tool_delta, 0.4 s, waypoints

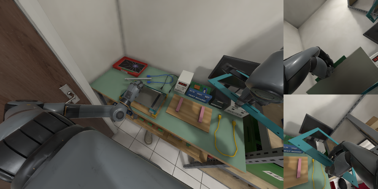R 375 289 195, 16 99 6, 92 -17 36, 27, tips 17 26 123, 26 69 125, 6 70 124, -14 43 57. L 2 431 413, 49 34 80, -22 94 -27, 0, tips 17 -43 121, 24 -55 124, 6 -54 124, -14 -43 56. Base. Camera 605, 0 78 62, 100 0 0

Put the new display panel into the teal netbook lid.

R500500500500500500485t502517496i499490498m500490497r500500500 L503530501494500503500t505473486i498523488m500520486r500500500 B500500500
